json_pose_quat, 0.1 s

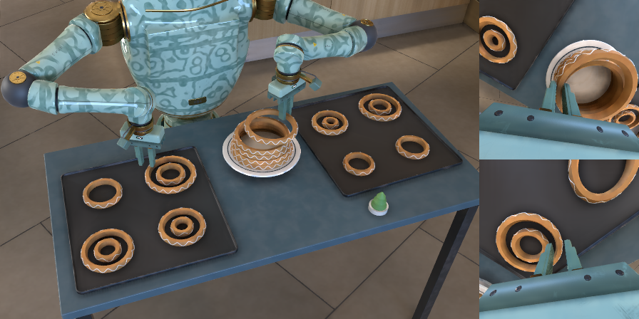R 383 -212 50, 1 0 -100, -50 -86 0, 22. L 403 198 134, 0 0 -100, 45 -89 0, 13. Base. Camera 1516 -326 1084, -69 24 -68, 32 95 0
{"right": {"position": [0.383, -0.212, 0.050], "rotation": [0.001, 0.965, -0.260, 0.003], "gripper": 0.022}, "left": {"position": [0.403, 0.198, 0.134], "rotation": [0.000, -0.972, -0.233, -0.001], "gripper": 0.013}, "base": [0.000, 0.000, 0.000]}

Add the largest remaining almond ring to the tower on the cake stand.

{"left": {"position": [0.394, 0.181, 0.131], "rotation": [-0.003, -0.966, -0.259, 0.002], "gripper": 0.008}}
